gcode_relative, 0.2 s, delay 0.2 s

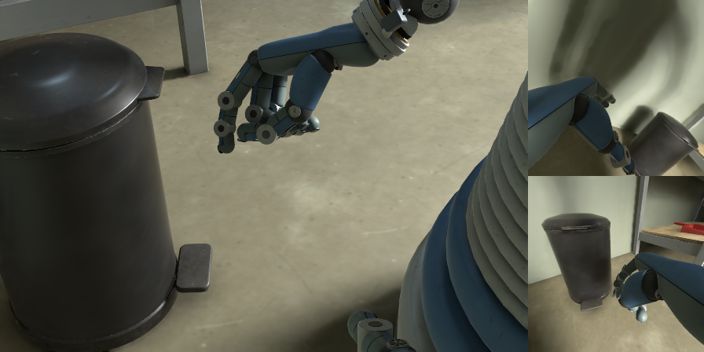R 325 -438 182, 47 26 -84, 63 -77 11, 0, tips 39 108 170, 37 132 200, 10 47 132, -15 37 133. L 481 31 324, 19 -92 -35, -98 -15 -13, 154, tips 26 17 196, 37 -167 199, 7 -168 200, -22 -169 194. Camera 608 426 841, -24 -75 -61, -94 34 -5

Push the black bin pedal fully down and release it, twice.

T1 G91 G1 X12.9 Y19.2 Z-9.7 A-6.4 B3.1 C3.2 S0.0
T1 M100 (thumb) 0.9 0.8 -1.5
T1 M100 (middle) 0.0 1.1 -1.9
T1 M100 (ring) 0.0 0.7 -2.7
